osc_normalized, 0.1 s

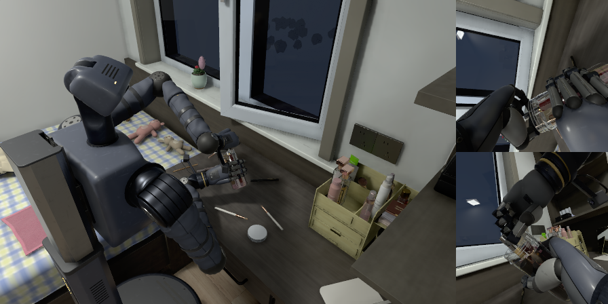R 516 -74 131, 96 -11 -27, 11 -74 67, 35, tips 15 22 125, 21 81 127, 4 63 125, -12 79 121, -27 82 109. L 516 -14 186, 35 57 -74, -93 32 -19, 2, tips 17 -34 106, 18 -57 108, 7 -45 62, -10 -43 56, -22 -42 51. Base. Camera -226 -704 880, 60 55 -57, 68 -74 0

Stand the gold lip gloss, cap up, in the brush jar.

[0.000, 0.000, 0.000, 0.000, 0.000, 0.000, 0.58, 0.000, 0.000, 0.000, 0.000, 0.000, 0.000, 0.000, 0.000, 0.000, 0.000, -0.019, 0.000, 0.000, 0.000, 0.000, 0.000, 0.000, 0.000, 0.000, 0.000, 0.000, 0.99, -0.003, 0.016, 0.006, -0.003, -0.019, 0.009, 0.000, 0.000, 0.000, 0.000, 0.000, 0.000, 0.000, 0.000, 0.000, 0.000, 0.000, 0.000]
